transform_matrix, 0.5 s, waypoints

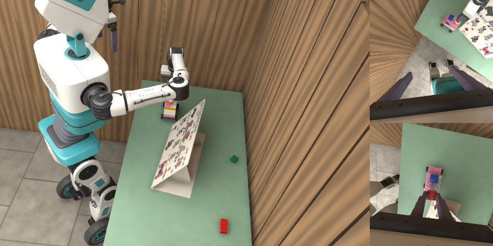R 516 -88 929, -1 0 -100, 76 -65 0, 31. L 273 137 1195, 0 0 -100, 0 -100 0, 128. Base. Camera -361 -1124 2182, 47 49 -74, 79 -61 11
right matrix: 0.648 0.761 -0.009 0.516 0.761 -0.648 -0.003 -0.088 -0.008 -0.005 -1.000 0.929; gripper: 0.031
left matrix: 1.000 0.001 0.001 0.273 0.001 -1.000 -0.001 0.137 0.001 0.001 -1.000 1.195; gripper: 0.128
base: 0.000 0.000 0.000

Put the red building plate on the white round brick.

right matrix: 0.675 0.737 0.000 0.521 0.737 -0.675 -0.002 -0.087 -0.002 0.001 -1.000 0.915; gripper: 0.000
left matrix: 1.000 0.001 0.000 0.272 0.001 -1.000 -0.002 0.137 0.000 0.002 -1.000 1.195
